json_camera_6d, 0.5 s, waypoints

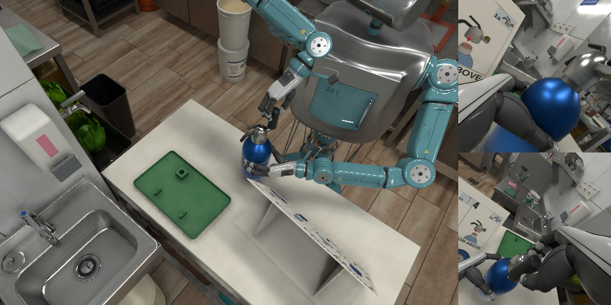R 137 -118 929, -9 60 79, -86 35 -36, 33, tips 15 23 124, 24 70 125, 6 71 125. L 98 5 1070, -68 -54 49, 73 -57 38, 94, tips 15 10 124, 21 -100 125, 4 -99 127. Camera 1030, 2 -55 -83
{"right": {"position": [0.137, -0.118, 0.929], "rotation": [0.494, 0.720, -0.488, -0.865, 0.349, -0.361], "gripper": 0.033, "thumb": [0.015, 0.023, 0.124], "index": [0.024, 0.070, 0.125], "middle": [0.006, 0.071, 0.125]}, "left": {"position": [0.098, 0.005, 1.070], "rotation": [-0.076, -0.617, -0.783, 0.728, -0.571, 0.380], "gripper": 0.094, "thumb": [0.015, 0.010, 0.124], "index": [0.021, -0.100, 0.125], "middle": [0.004, -0.099, 0.127]}}

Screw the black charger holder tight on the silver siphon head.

{"right": {"position": [0.136, -0.119, 0.929], "rotation": [0.488, 0.722, -0.491, -0.869, 0.345, -0.356], "gripper": 0.009, "thumb": [0.016, 0.031, 0.124], "index": [0.023, 0.065, 0.125], "middle": [0.006, 0.065, 0.125]}, "left": {"position": [0.098, 0.006, 1.070], "rotation": [-0.075, -0.619, -0.782, 0.727, -0.571, 0.382], "gripper": 0.079, "thumb": [0.014, -0.029, 0.127], "index": [0.020, -0.079, 0.128], "middle": [0.005, -0.081, 0.127]}}
